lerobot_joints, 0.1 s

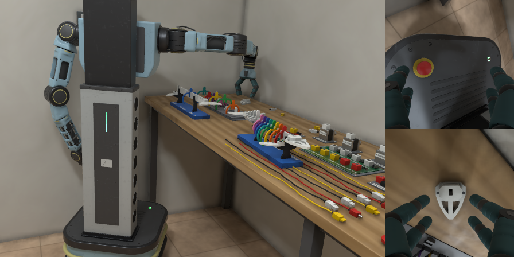R joints 87 72 -96 63 -86 87 -80, 449 -561 811, -10 3 -99, -33 -94 0, 56, tips 18 -36 131, 19 36 131, -19 36 131, -19 -36 131. L joints -15 15 -45 45 -60 13 -161, 126 107 345, 19 -49 -85, -5 -87 49, 112, tips 19 66 131, 19 -66 131, -19 -66 131, -19 66 131. Torso joints 597. Base. Camera -1566 -484 1173, 96 9 -27, 11 -99 5
{"right_j1.pos": 86.9, "right_j2.pos": 72.5, "right_j3.pos": -96.5, "right_j4.pos": 63.0, "right_j5.pos": -85.7, "right_j6.pos": 87.3, "right_j7.pos": -80.4, "right_grip.pos": 50, "right_thumb_x.pos": 18.5, "right_thumb_y.pos": -36.2, "right_thumb_z.pos": 130.8, "right_index_x.pos": 18.6, "right_index_y.pos": 36.1, "right_index_z.pos": 131.2, "right_middle_x.pos": -18.6, "right_middle_y.pos": 36.3, "right_middle_z.pos": 131.2, "right_ring_x.pos": -18.6, "right_ring_y.pos": -36.1, "right_ring_z.pos": 131.3, "left_j1.pos": -15.4, "left_j2.pos": 15.4, "left_j3.pos": -45.0, "left_j4.pos": 45.4, "left_j5.pos": -59.9, "left_j6.pos": 12.7, "left_j7.pos": -160.9, "left_grip.pos": 100, "left_thumb_x.pos": 18.6, "left_thumb_y.pos": 66.1, "left_thumb_z.pos": 131.0, "left_index_x.pos": 18.6, "left_index_y.pos": -66.1, "left_index_z.pos": 131.0, "left_middle_x.pos": -18.6, "left_middle_y.pos": -66.1, "left_middle_z.pos": 131.0, "left_ring_x.pos": -18.6, "left_ring_y.pos": 66.1, "left_ring_z.pos": 131.0, "t1.pos": 597.3, "forward.pos": 0.0, "left.pos": 0.0, "turn_left.pos": 0.0}

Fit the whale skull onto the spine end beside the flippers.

{"right_j1.pos": 86.6, "right_j2.pos": 72.6, "right_j3.pos": -96.5, "right_j4.pos": 63.2, "right_j5.pos": -85.8, "right_j6.pos": 86.7, "right_j7.pos": -80.4, "right_grip.pos": 51, "right_thumb_x.pos": 18.5, "right_thumb_y.pos": -36.1, "right_thumb_z.pos": 130.8, "right_index_x.pos": 18.6, "right_index_y.pos": 37.0, "right_index_z.pos": 131.4, "right_middle_x.pos": -18.6, "right_middle_y.pos": 36.0, "right_middle_z.pos": 130.9, "right_ring_x.pos": -18.6, "right_ring_y.pos": -35.9, "right_ring_z.pos": 130.8, "left_j1.pos": -15.4, "left_j2.pos": 15.3, "left_j3.pos": -45.0, "left_j4.pos": 45.4, "left_j5.pos": -59.9, "left_j6.pos": 12.7, "left_j7.pos": -160.9, "left_grip.pos": 100, "left_thumb_x.pos": 18.6, "left_thumb_y.pos": 66.1, "left_thumb_z.pos": 131.0, "left_index_x.pos": 18.6, "left_index_y.pos": -66.1, "left_index_z.pos": 131.0, "left_middle_x.pos": -18.6, "left_middle_y.pos": -66.1, "left_middle_z.pos": 131.0, "left_ring_x.pos": -18.6, "left_ring_y.pos": 66.1, "left_ring_z.pos": 131.0, "t1.pos": 597.3, "forward.pos": -0.2, "left.pos": -0.1, "turn_left.pos": 0.0}
